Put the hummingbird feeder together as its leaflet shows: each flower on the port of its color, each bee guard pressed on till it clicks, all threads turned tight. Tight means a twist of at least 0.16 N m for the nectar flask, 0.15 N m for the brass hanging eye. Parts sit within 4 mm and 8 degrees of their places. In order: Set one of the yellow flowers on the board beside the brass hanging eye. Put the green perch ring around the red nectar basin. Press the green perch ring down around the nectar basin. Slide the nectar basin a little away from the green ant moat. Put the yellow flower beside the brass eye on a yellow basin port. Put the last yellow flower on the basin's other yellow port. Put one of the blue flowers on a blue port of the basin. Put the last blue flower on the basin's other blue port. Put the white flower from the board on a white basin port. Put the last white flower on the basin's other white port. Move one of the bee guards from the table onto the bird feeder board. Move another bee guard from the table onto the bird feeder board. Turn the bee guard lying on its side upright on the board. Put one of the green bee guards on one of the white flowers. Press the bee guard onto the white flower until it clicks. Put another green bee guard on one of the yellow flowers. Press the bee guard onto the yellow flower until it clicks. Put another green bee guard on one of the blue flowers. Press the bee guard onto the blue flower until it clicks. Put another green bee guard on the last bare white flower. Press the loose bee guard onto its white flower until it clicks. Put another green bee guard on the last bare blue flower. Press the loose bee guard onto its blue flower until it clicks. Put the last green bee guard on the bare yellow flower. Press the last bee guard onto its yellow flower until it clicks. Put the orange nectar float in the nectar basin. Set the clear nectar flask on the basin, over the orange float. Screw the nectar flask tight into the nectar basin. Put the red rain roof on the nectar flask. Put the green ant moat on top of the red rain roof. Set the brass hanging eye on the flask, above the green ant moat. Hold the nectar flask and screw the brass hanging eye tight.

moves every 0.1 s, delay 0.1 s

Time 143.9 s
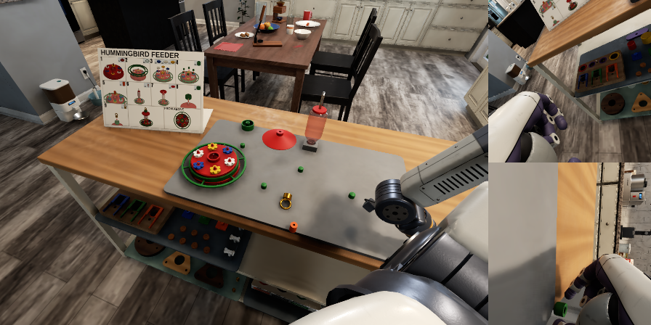C543 R608632293515571431598500521016t515525624i516568626m506543574r490541566l479540559e608521308 L372617268499600509513509401023t517480606i516427608m506456574r490460566l479461559e375553159 E467544

R500502500
hold
Ri499500500
Rt500505500i500495500
hold
Rt500505500i501494500
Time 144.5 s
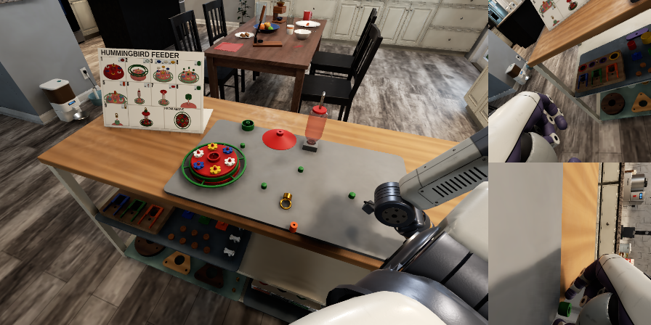C543 R608633293515571431598500521015t515526624i515568626m506543574r490541566l479540559e608523308 L372617268499600509513509401023t517480606i516427608m506456574r490460566l479461559e375553159 E467544

Rt500504500i501493500
Rt500504500i501493500
Rt500504500i501492499
Rt499504500i501491499
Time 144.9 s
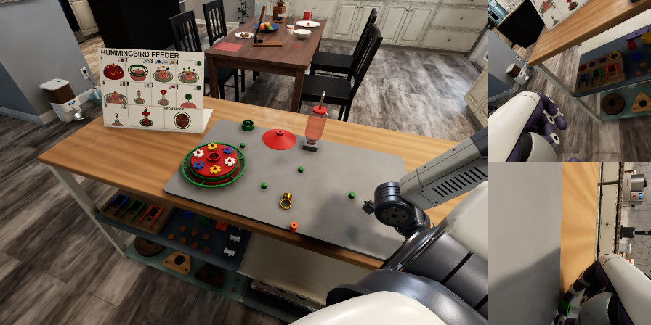C543 R608633293515571431598500521007t516532624i515563627m506543574r490541566l479540559e608523308 L372617268499600509513509401023t517480606i516427608m506456574r490460566l479461559e375553159 E467544

Rt500501500i501494499
Rt500505498i501491497m500500499r500500499
Rt501510496i502487495m500500497r500500497l500500498
R500500500t502513495i503486495
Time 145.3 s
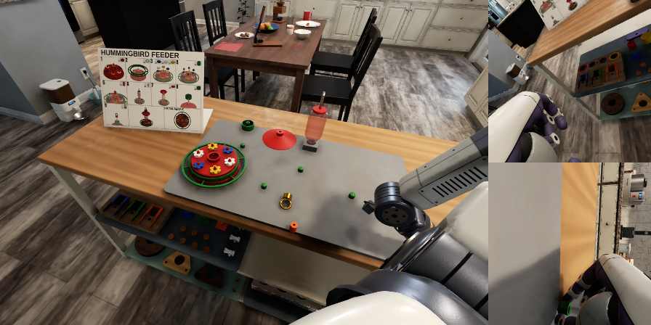C543 R608632293515571431598500521005t515532625i515560627m506543574r490541566l479540559e608523308 L372617268499600509513509401023t517480606i516427608m506456574r490460566l479461559e375553159 E467544

R499493500t502513496i502488496m500500497r500500497l501500497
R499485502501499501500m500500497r500500497
R498480505504494506500t501508498i501491497m500500497r500500497l501501498
R496481508508489513500t501505499i501494499m500500497r500500497l500500498
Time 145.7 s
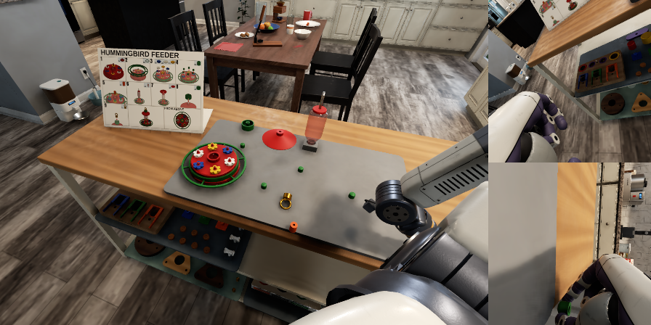C544 R608630293515571431598500521003t515533624i516559626m506544570r490541562l479540556e607520307 L372617268499600509513509401023t517480606i516427608m506456574r490460566l479461559e374553159 E467544

R494484512513484520500t501506499m500500497l500500498
R493488514516481523500r500501498l500501498
R493490516517479525500t502509498i501493498m500501498
R492493516517479525500t502510497i501491497m500501498r500501498l500501499
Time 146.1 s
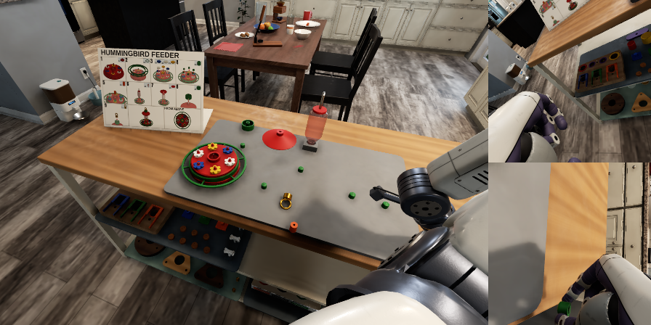C543 R606624298509583445590517541004t515532624i516560626m506544567r490541560l479540554e603503296 L372617268499600509513509401023t517480606i516427608m506456574r490460566l479461559e375553159 E467544

R493494517517480526500t502511497i501490497m500501498l500500499
R493496517517479526500t501512496i501489496m500500498r499501498l500500498
R494496518517479526500i502488496m500500498
R493498518517479525500t501512496l500501499
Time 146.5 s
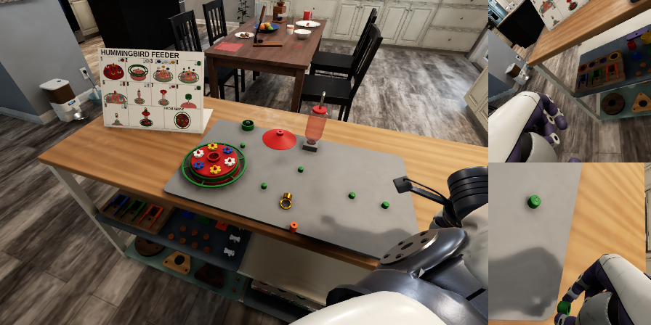C543 R603623306492593465566531568004t516533624i516559626m506545565r490542558l479541552e601493277 L372617268499600509513509401023t517480606i516427608m506456574r490460566l479461559e375553159 E467544

R494499518517480526500r500501499
R494501519517479526500m500500499
R494502519517479526500
R494504519517479525500t502510497i501490496
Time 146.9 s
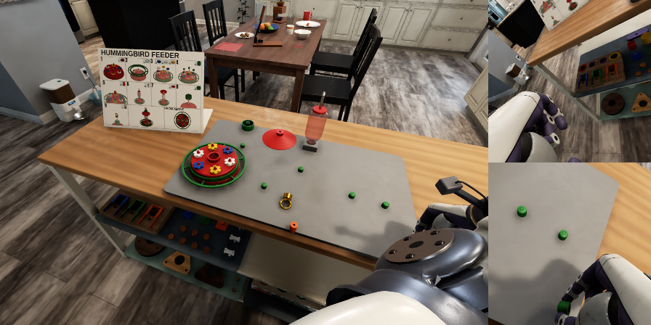C543 R599622313467593481533530590004t516533624i516559626m507545563r490543556l478542551e606497266 L372617268499600509513509401023t517480606i516427608m506456574r490460566l479461559e375553159 E467544

R494506519517480526500t502511497i501489496
R494507519517480526500t502512496i501488496
R494507517515482523500t501511497i501490497
R494507514512485519500t501512496i502488496
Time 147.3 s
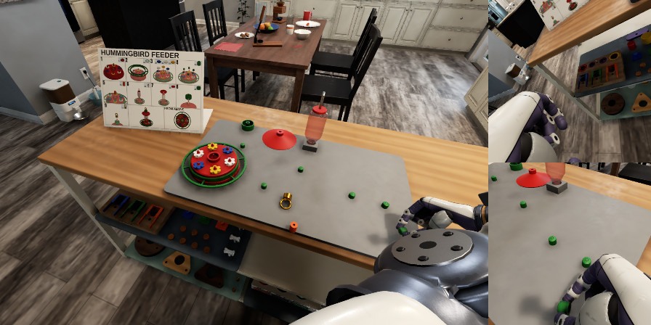C543 R596624321442581488499513599004t516533624i516559626m507545563r490543556l478542551e617511266 L372617268499600509513509401023t517480606i516427608m506456574r490460566l479461559e375553159 E467544

R496504508507491511500
R498502504503496505500
hold
Rt501508498i501492498
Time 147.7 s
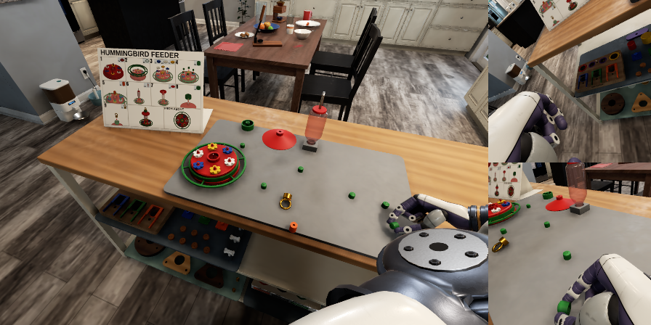C544 R594625324430571488483500599004t516533624i516559626m507545563r490543556l478542551e622522270 L372617268499600509513509401023t517480606i516427608m506456574r490460566l479461559e374553159 E467544

Rt501505499i501495499m500500501l500499501
R500503500t501506499m500499502r500499501
R500508500i501494498m500499503r500499502l501499502
R500512500e504511500
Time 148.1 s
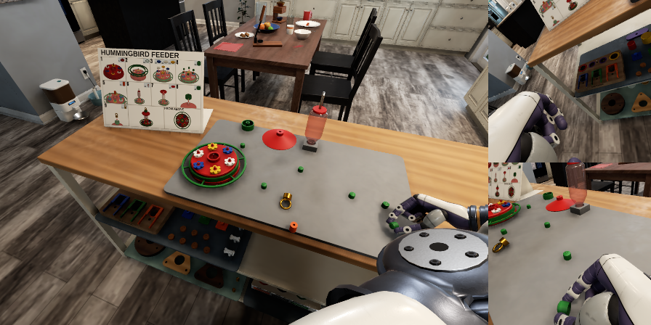C543 R594625324430571488483500599005t516533624i516560626m507545564r490543557l478541552e622522270 L372617268499600509513509401023t517480606i516427608m506456574r490460566l479461559e375553159 E467544

R500511500e504511499
R500507500e502507500
hold
hold
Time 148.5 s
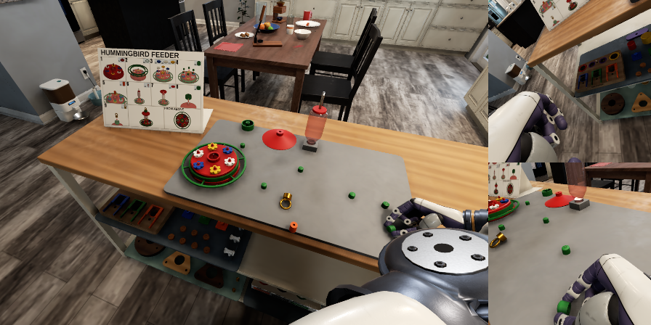C543 R594629325430570488483500599004t516533625i516560626m507544566r490542558l479541553e623526271 L372617268499600509513509401023t517480606i516427608m506456574r490460566l479461559e374553159 E467544

Rt500508497i501493498m500500501r500500501
Rt500506498i500494499
R500499501l500500501
R501492508t501507498i501493498
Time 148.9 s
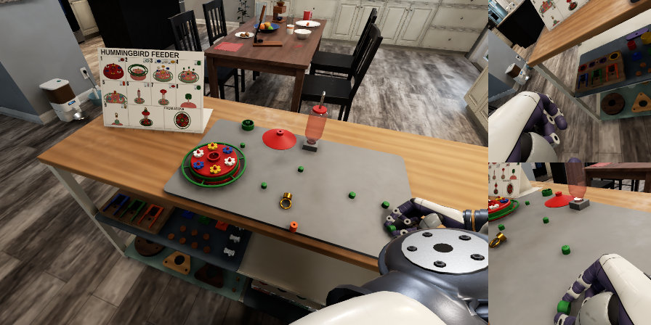C543 R594629324430571488483500599004t516533624i516560626m507544566r490542559l479541553e623526271 L372617268499600509513509401023t517480606i516427608m506456574r490460566l479461559e375553159 E467544

R501483518t501507498i501494498r500500499
R503477536
R503477551r499500500
R504487563
